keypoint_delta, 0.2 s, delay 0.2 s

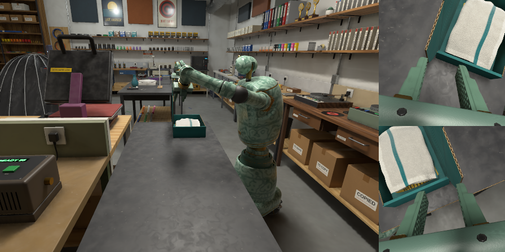R -95 268 1741, -13 79 -60, -99 -7 12, 40. L -57 266 1282, -23 78 58, 96 7 28, 40. Base. Camera 1349, 1 32 95, 100 -2 0

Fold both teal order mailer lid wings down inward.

R472501502511493493511500493 L471500492511491510511500510 B500500500
